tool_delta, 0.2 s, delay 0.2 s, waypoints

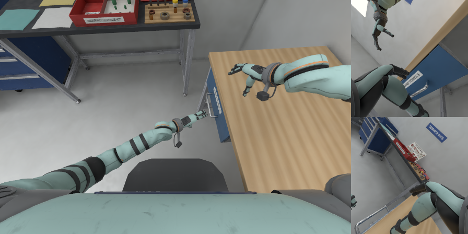R 236 384 325, -7 98 16, -41 -17 90, 81, tips 12 -10 103, 18 89 104, 4 89 106. L 113 599 265, 54 78 31, -67 62 -41, 81, tips 12 11 103, 18 -90 104, 3 -89 105. Base. Head 0 57. Camera 1347, 0 90 43, 100 0 0

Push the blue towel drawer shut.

R500500500500500501500t500500500i500500500m500500500 L484506472494494493500t501499500i499501500m500500500 B500500500
